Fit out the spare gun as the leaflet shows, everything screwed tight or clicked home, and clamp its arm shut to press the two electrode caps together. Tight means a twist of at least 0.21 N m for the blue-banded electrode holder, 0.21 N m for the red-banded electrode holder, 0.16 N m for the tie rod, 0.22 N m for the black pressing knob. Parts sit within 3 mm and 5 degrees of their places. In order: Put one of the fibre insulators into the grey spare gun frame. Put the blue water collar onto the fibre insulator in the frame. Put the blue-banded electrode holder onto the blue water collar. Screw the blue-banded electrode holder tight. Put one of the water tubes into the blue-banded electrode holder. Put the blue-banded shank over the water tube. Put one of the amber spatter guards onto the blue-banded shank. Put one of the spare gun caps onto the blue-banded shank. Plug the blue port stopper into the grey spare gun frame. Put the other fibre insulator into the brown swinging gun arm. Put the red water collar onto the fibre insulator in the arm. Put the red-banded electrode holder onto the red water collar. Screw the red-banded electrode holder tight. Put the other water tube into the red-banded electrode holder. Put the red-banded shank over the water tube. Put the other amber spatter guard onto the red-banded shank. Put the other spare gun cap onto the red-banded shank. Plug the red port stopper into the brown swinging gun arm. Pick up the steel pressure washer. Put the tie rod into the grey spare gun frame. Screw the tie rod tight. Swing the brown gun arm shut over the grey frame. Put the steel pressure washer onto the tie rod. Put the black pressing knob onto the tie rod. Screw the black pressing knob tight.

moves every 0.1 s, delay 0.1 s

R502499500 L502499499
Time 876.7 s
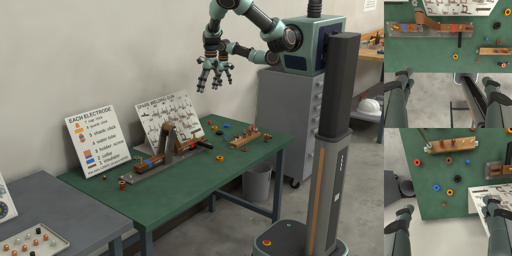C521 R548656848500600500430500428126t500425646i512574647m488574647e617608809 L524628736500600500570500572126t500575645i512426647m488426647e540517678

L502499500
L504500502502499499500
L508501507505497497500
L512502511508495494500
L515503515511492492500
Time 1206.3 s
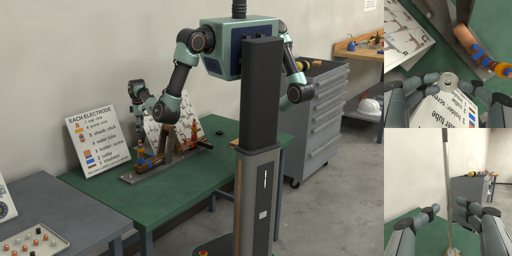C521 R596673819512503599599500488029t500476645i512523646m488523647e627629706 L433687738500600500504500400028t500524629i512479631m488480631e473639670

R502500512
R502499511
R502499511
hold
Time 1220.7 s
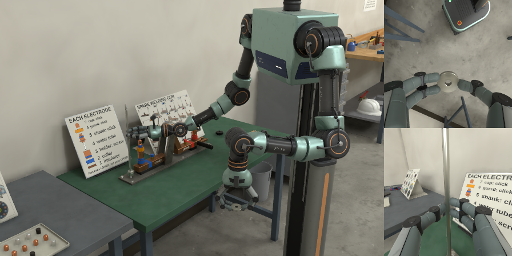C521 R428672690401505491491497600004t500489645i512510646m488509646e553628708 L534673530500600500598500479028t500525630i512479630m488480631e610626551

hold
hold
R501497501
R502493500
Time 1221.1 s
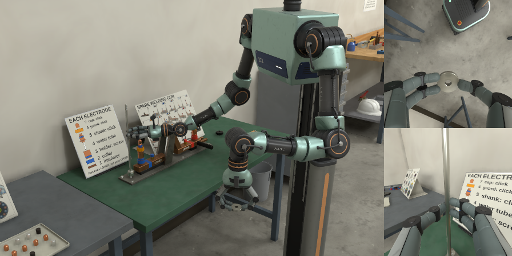C521 R428672690401506491491498600004t500489645i512510646m488509646e554628708 L534673530500600500598500479028t500525630i512479630m488480631e610626551

R501493500
hold
hold
hold
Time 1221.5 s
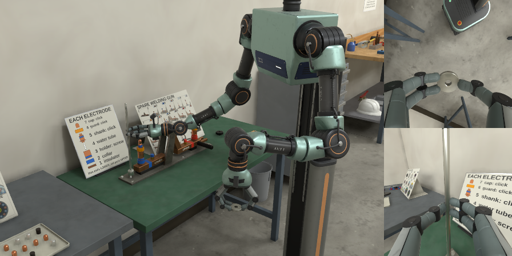C521 R428671690401507491491498600004t500489645i512510646m488509646e555628709 L533673530500600500598500479028t500525630i512479630m488480631e610626551

hold
R500497501
R499497501
hold
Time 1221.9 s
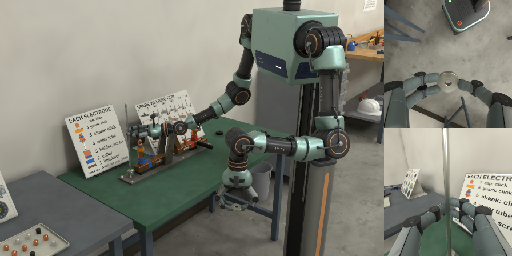C521 R428671690401506491491498600004t500489645i512510646m488509646e554628709 L534673530500600500598500479028t500525630i512479630m488480631e610626551

hold
hold
R501500500
R501501500
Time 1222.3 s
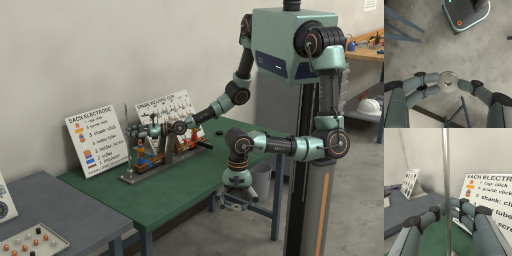C521 R427671690401506491491498600004t500489645i512510646m488509646e554628709 L534673530500600500598500479028t500525630i512479630m488480631e610626551

R501502500
R502503500
R502503500
R501502500
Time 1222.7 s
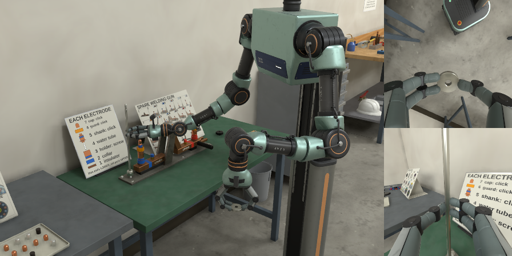C521 R427673690401506491491498600004t500489645i512510646m488509646e553628708 L534673530500600500598500479028t500525630i512479630m488480631e610626551

hold
hold
hold
R502500500
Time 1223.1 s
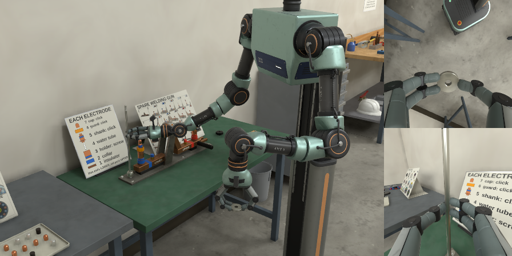C521 R427673690401506491491498600004t500489645i512510646m488509646e553628708 L534673530500600500598500479028t500525630i512479630m488480631e610626551

R502502500
R501503500
R501503501
hold
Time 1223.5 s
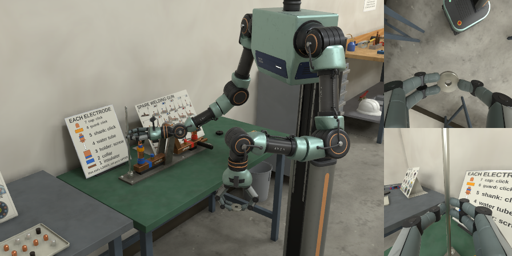C521 R428675690401506491491498600004t500489645i512510646m488509646e552628707 L534673530500600500598500479028t500525630i512479630m488480631e610626551

R501500500500501500500
R500500499500508500500
R500500498500516500500
R500500497500521500500
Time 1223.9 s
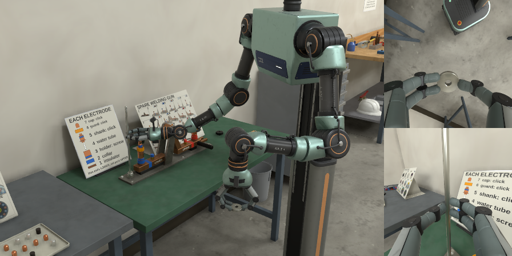C521 R428675690400506502502498600004t500489645i512510646m488509646e552629703 L534673530500600500598500479028t500525630i512479630m488480631e610626551

R500500497500522500500
R500500497500522499500
R500501498500523499500
R500501498500523500500
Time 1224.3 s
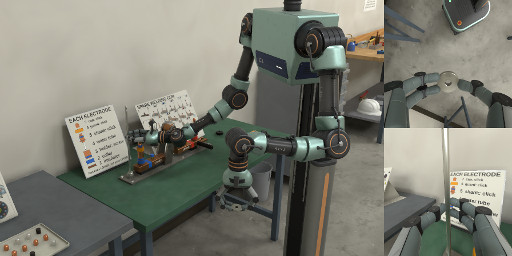C521 R427675690406506533533497594004t500489645i512510646m488509646e547628690 L534673530500600500598500479028t500525630i512479630m488480631e610626551

R499501498500522500500
R500501499499514499500
R501500500499506499500
hold
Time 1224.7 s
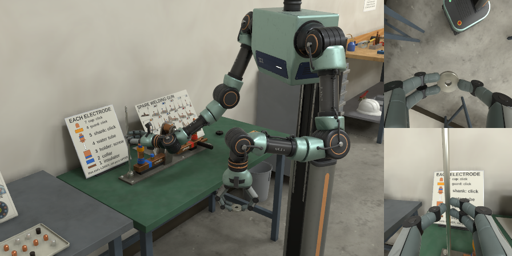C521 R427675689415506552552497585004t500489645i512510646m488509646e538624681 L534673530500600500598500479028t500525630i512479630m488480631e610626551

R501501502
hold
hold
Rt500515493i500488495m500485493
